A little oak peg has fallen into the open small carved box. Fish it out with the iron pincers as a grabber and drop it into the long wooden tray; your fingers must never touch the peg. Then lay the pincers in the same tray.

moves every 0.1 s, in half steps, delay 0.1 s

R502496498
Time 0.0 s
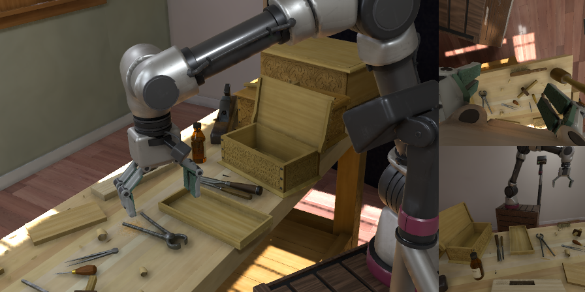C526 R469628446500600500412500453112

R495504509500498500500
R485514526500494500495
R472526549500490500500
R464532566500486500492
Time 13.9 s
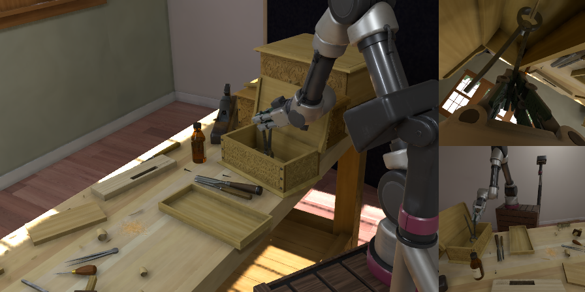C526 R527664614441551563441526424009

hold
R500502498
R502510498
R502512496
R502508496
hold
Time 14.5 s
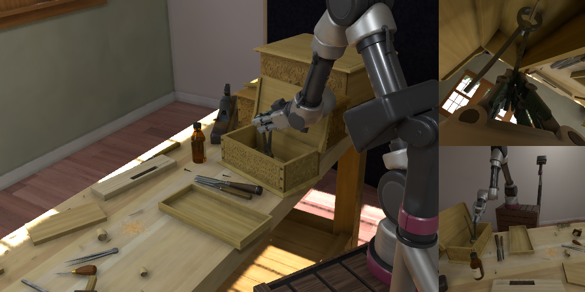C526 R527667614441550563441526424009

R500498498
hold
hold
hold
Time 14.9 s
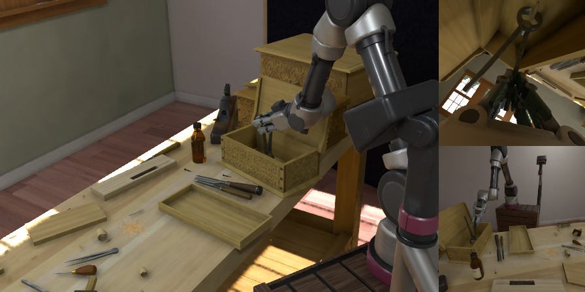C526 R527667614441550563441526424009

hold
R499498496
R497498494
R495498489
R493498489
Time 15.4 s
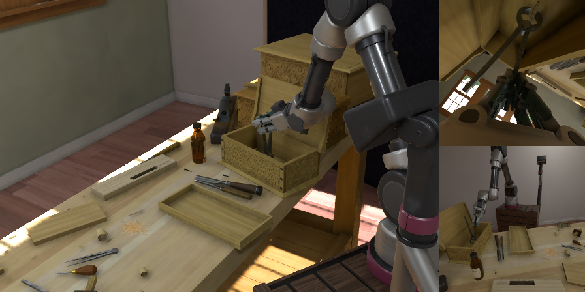C526 R527667614441550563441527424009

R493496489
R491496489
R493496489
R493496489
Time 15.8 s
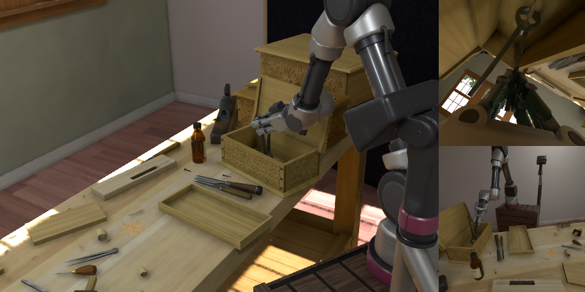C526 R525667612441550564441527424009

R495492493
R497488496
R498478498500500500500
R500470498
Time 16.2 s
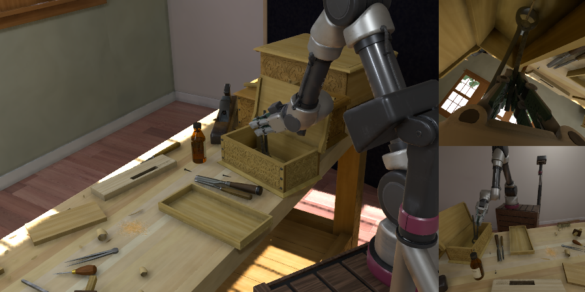C526 R525667611441551563441526424009

R500464498
R500466498
R502474498
hold
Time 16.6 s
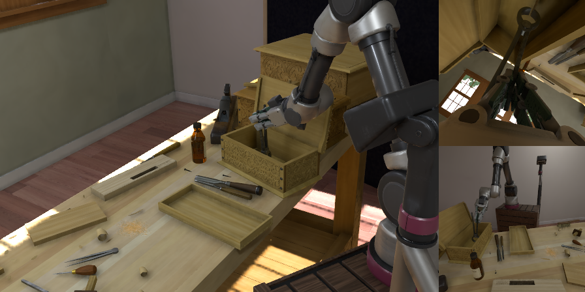C526 R524661611441551563441526424009

hold
hold
R505500489
R513504479502500498500
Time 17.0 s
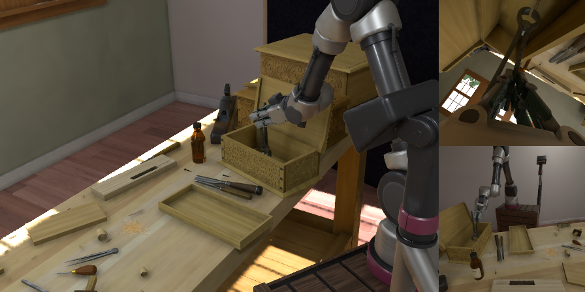C526 R525661610441551563441526424009

R520510470504500499500
R522516467
R520518470502500498500
R517518478
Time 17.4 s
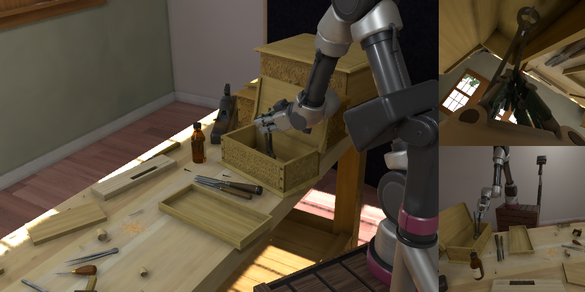C526 R529664605442550564441528424009

R510516487
R505510495
R502504498
R504500502
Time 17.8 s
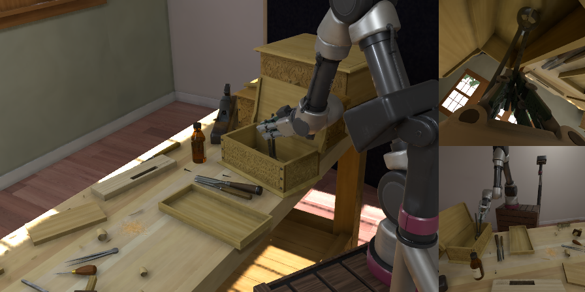C526 R530667603442550564441528424009

R507500505500500498500
R507500507
R505500505
R505498505
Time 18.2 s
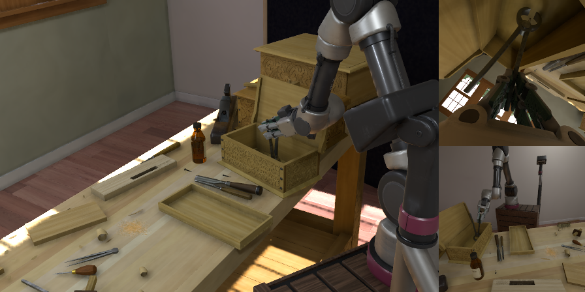C526 R531668605442550564441529424009

R504492502
R502488500
R496480501
R491478505
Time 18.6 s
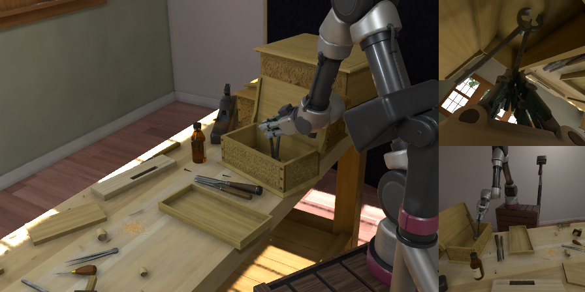C526 R532667606442551564441528424009

R482480512
R478488517
R473492519500500502500
R476494517
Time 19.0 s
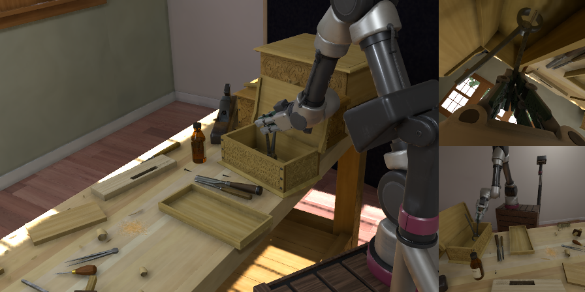C526 R527665609442551564441528424009

R484494512
R491496505
hold
hold
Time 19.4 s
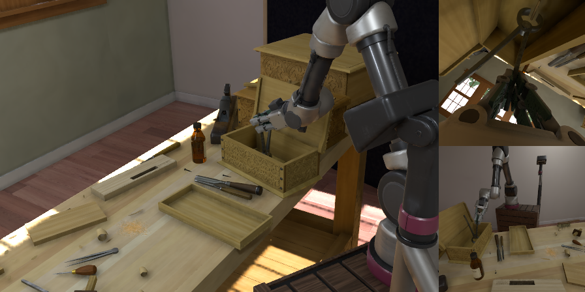C526 R525665611442551563441527424009

hold
R500502496504500499500
R500510496507500495500
R500514496
R500508496
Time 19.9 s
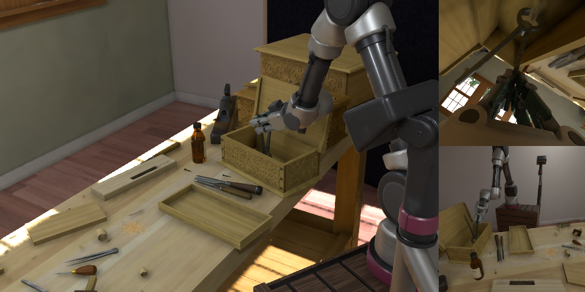C526 R525667611443550565442530425009

R500502496
hold
hold
hold
